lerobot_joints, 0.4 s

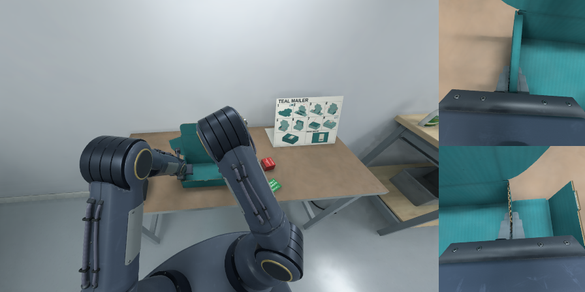R joints -40 51 -50 128 -4 -24 28, 484 -235 36, 64 -17 -75, -26 -97 0, 2. L joints -41 56 -24 101 -16 10 26, 528 -3 19, 42 -11 -90, -27 -96 0, 10. Torso joints 545. Base. Head -20 46. Camera 45 -27 700, 65 -24 -72, -34 -94 0
{"right_j1.pos": -40.3, "right_j2.pos": 51.3, "right_j3.pos": -50.5, "right_j4.pos": 128.2, "right_j5.pos": -4.5, "right_j6.pos": -24.4, "right_j7.pos": 28.3, "right_grip.pos": 2, "left_j1.pos": -41.5, "left_j2.pos": 56.4, "left_j3.pos": -24.4, "left_j4.pos": 100.6, "left_j5.pos": -16.1, "left_j6.pos": 9.7, "left_j7.pos": 25.7, "left_grip.pos": 9, "t1.pos": 545.2, "forward.pos": 0.0, "left.pos": 0.0, "turn_left.pos": 0.0, "pan.pos": -20.1, "tilt.pos": 46.4}

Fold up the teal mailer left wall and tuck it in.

{"right_j1.pos": -40.3, "right_j2.pos": 51.5, "right_j3.pos": -50.5, "right_j4.pos": 128.1, "right_j5.pos": -4.4, "right_j6.pos": -24.8, "right_j7.pos": 28.3, "right_grip.pos": 0, "left_j1.pos": -41.5, "left_j2.pos": 58.9, "left_j3.pos": -25.2, "left_j4.pos": 100.8, "left_j5.pos": -15.9, "left_j6.pos": 6.2, "left_j7.pos": 26.5, "left_grip.pos": 7, "t1.pos": 543.4, "forward.pos": 0.0, "left.pos": -0.1, "turn_left.pos": 0.0, "pan.pos": -20.1, "tilt.pos": 46.4}
